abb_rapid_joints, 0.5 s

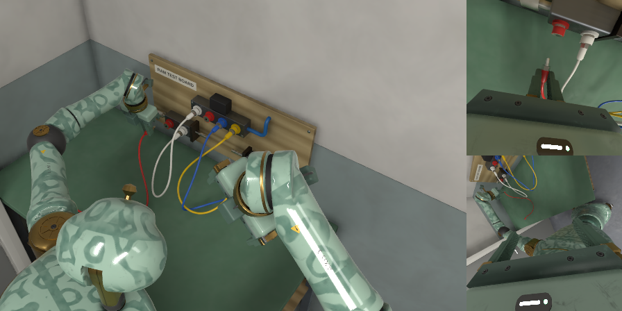R joints 145 29 -66 96 -82 111 -127, 330 -29 1326, 12 52 -85, 4 -86 -51, 110. L joints 102 78 -87 68 -122 97 -21, 509 634 937, 20 7 -98, 32 -95 0, 12. Torso joints 247. Base. Camera 8 -418 1943, 45 55 -70, 79 -61 2
T_ROB_R: MoveAbsJ [145.4,28.9,-66.3,96.2,-82.1,110.6,-126.8], vmax, fine, tool0;
T_ROB_R: g_MoveTo 110.0;
T_ROB_L: MoveAbsJ [102.2,77.8,-87.5,67.7,-122.2,96.5,-20.7], vmax, fine, tool0;
T_ROB_L: g_MoveTo 12.4;
Set_torso [247.4];
Set_base [0.0,0.0,0.0];

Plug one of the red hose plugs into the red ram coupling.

T_ROB_L: MoveAbsJ [98.1,72.7,-86.9,60.3,-118.3,89.2,-21.9], vmax, fine, tool0;
T_ROB_L: g_MoveTo 0.4;
Set_base [-0.1,0.0,0.0];
